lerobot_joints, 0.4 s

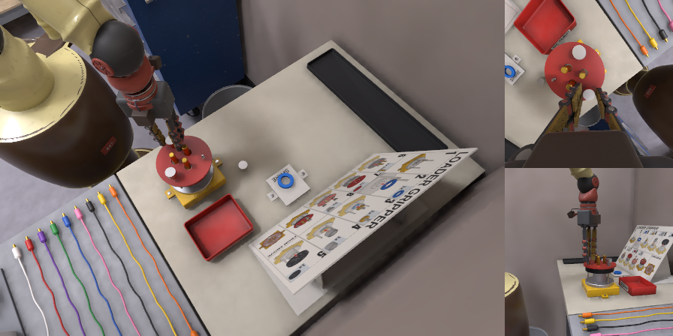R joints -4 -2 33 108 0 39 71, 480 34 151, 1 -1 -100, -92 -40 -1, 29. Torso joints 255. Base. Camera 851 -189 784, -23 35 -91, 89 45 -5
{"j1.pos": -4.3, "j2.pos": -1.6, "j3.pos": 33.2, "j4.pos": 108.3, "j5.pos": -0.5, "j6.pos": 39.5, "j7.pos": 71.2, "grip.pos": 22, "t1.pos": 255.3, "forward.pos": 0.0, "left.pos": 0.0, "turn_left.pos": 0.0}

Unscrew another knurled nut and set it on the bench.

{"j1.pos": -4.5, "j2.pos": -1.6, "j3.pos": 33.2, "j4.pos": 108.3, "j5.pos": -0.7, "j6.pos": 39.5, "j7.pos": 100.9, "grip.pos": 0, "t1.pos": 255.3, "forward.pos": 0.0, "left.pos": 0.1, "turn_left.pos": 0.0}
